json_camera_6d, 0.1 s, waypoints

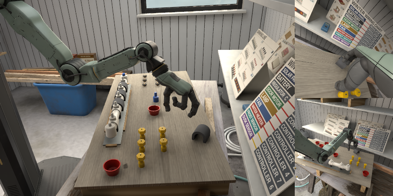R 126 47 887, 4 90 43, 90 15 -42, 76, tips 19 8 148, 31 104 150, 8 103 150, -14 48 80. Base. Camera 1264, -7 -90 -44
{"arm": {"position": [0.126, 0.047, 0.887], "rotation": [0.443, -0.399, 0.803, 0.895, 0.154, -0.418], "gripper": 0.076, "thumb": [0.019, 0.008, 0.148], "index": [0.031, 0.104, 0.150], "middle": [0.008, 0.103, 0.150], "ring": [-0.014, 0.048, 0.080]}, "base": [0.000, 0.000, 0.000]}

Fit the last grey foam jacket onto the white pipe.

{"arm": {"position": [0.174, 0.067, 0.863], "rotation": [0.506, -0.411, 0.758, 0.860, 0.175, -0.479], "gripper": 0.076, "thumb": [0.019, 0.008, 0.148], "index": [0.031, 0.104, 0.150], "middle": [0.008, 0.102, 0.149], "ring": [-0.013, 0.048, 0.079]}, "base": [0.000, 0.000, 0.000]}
